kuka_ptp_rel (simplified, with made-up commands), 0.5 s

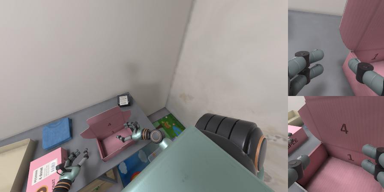R joints -33 1 126 55 -41 44, 425 -104 177, 76 54 -36, 49 -84 -22, 73, tips 0 -45 146, 12 44 147, -12 44 146. L joints -22 5 111 59 -35 42, 485 150 126, 79 -50 -36, -45 -87 21, 34, tips 0 26 146, 12 -25 147, -12 -25 146. Torso joints 786. Base. Head -38 45. Camera 129 -37 773, 55 -44 -71, -61 -79 1

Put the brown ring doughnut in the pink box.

R: PTP_REL {A1 -0.34, A2 -0.66, A3 0.30, A4 -0.24, A5 -0.24, A6 -0.54}
R: GRIP(73.0)
L: PTP_REL {A1 -0.30, A2 0.45, A3 0.16, A4 0.67, A5 0.28, A6 -0.19}
L: GRIP(33.6)
SET_base({forward 8.7, left 16.9, turn_left 14.63})
